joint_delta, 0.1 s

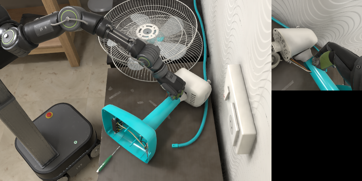R joints 115 32 -57 57 42 -35 -7, 394 -665 105, -12 4 -99, 38 -92 -8, 4, tips 15 35 112, 19 61 112, 7 50 63, -12 47 57, -25 44 52. Torso joints 708. Camera -128 -1172 1102, 34 51 -79, 72 -69 -13

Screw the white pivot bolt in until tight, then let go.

R420435426518551464803496t502510497i501490497m500500498r499500498l500501499
